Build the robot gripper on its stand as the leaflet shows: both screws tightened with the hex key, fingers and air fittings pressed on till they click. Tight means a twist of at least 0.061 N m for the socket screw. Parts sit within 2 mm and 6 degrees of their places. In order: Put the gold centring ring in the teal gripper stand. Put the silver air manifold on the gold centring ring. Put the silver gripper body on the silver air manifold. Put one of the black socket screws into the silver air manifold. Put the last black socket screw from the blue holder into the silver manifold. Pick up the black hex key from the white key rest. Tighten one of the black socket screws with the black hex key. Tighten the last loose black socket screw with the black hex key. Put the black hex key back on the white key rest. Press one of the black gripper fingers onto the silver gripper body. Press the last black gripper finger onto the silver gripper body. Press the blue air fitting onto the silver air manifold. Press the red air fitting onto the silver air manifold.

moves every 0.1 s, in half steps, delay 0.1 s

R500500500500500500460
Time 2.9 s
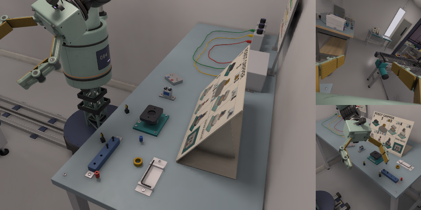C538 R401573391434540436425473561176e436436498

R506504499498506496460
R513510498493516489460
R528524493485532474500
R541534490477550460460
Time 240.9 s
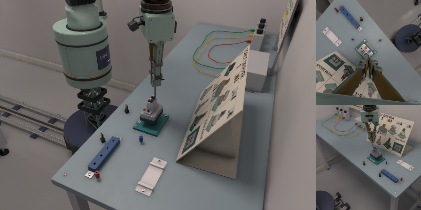C538 R501609434501600500469500595003e455439503

hold
R500500500500500500500
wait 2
R500506500
R500510500
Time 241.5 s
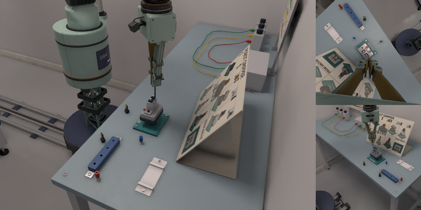C538 R501609434501600500465500594003e455439503

R500510500
R500504500500498500500
hold
hold
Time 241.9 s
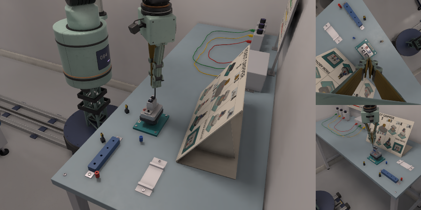C538 R501610434501600500465500594003e456440502

R500502500500536500500
R500502500500570500500
R500502500500584500500
R501502498500582500500
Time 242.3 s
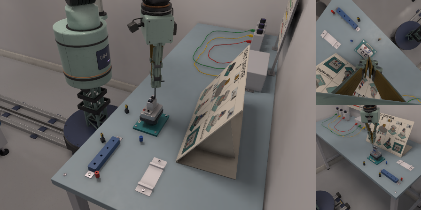C538 R501610434501600500489500599003e456440502

R499502497501582498500
R498502499501582498500
R498502499500580500500
R500502500500580500500
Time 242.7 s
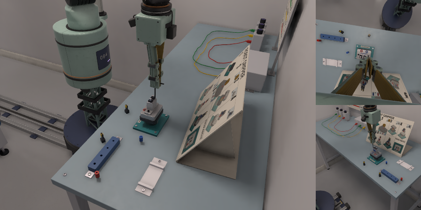C538 R501610434501600500548500588003e456440502

R500502500500580500500
R500502500500580500500
R500502500500580500500
R501502498502582501500
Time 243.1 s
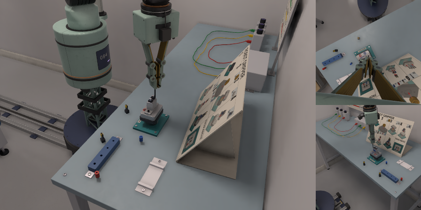C538 R501610434501600498589500546003e456439502

R498502499500580500500
R498502499500580500500
R497502501498580499500
R500502500500580500500
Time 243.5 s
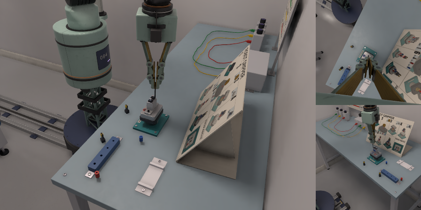C538 R500610434499600499599500488003e456440502

R500502500500580500500
R500502500500582500500
R498502499501584498500
R500502500501584498500
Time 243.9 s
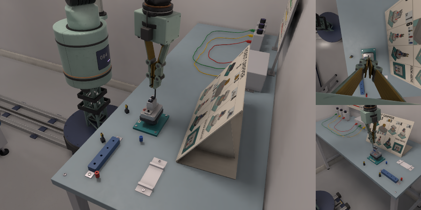C538 R500610434498600499575500434003e457440502

R500502500500584500500
R499502502499584502500
R499502502498584499500
R500502500499584497500
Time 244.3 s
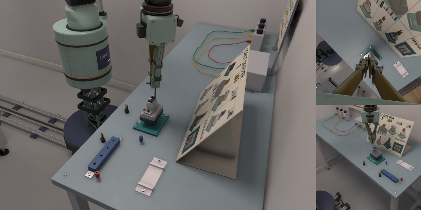C538 R500610434498600500522500403003e457440502

R500502500501584498500
R502502501502584501500
R502502501500584500500
R502502501498570499500
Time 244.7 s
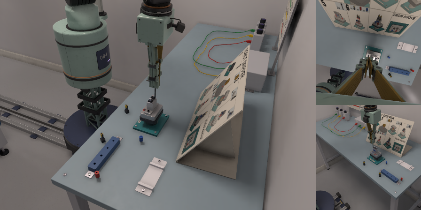C538 R500610434499600501461500408003e456440501

R500502500498548499500
R500498500500524500500
R501490498500502500500
R501488498500474500500
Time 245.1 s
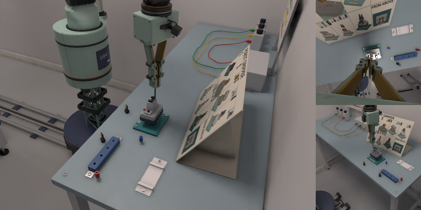C538 R500610434499600501430500429003e456440502

R500490500500444500500
R500498500500424500500
R500500500500418500500
R499500497500418500500
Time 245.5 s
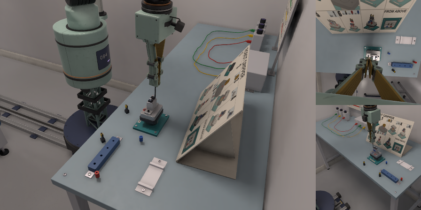C538 R500609434499600500458500409003e456439502

R499500497500418500500
R499500497500418500500
R500500500500418500500
R500500500500418500500
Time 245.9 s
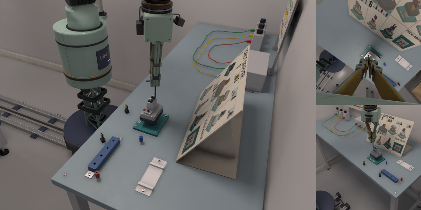C538 R500609434499600500518500402003e456439502

R501502498500418500500
R501500498500418500500
R501500498500416500500
R502500501500418500500
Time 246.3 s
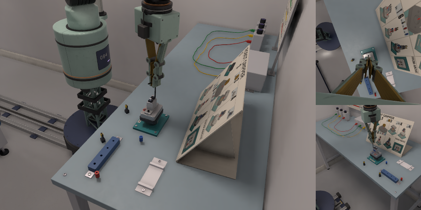C538 R500609434499600499571500430003e456439503

R502500501500418500500
R502500501500418500500
R500500500500418500500
R501502498500418500500
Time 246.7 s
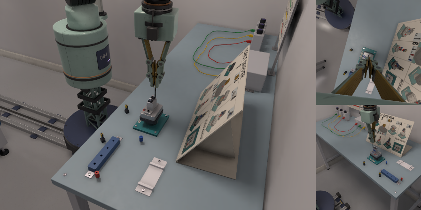C538 R501609434500600499599500484003e456439503

R500500500500418500500
R502500501500418500500
R502500501500416500500
R502502501500418500500
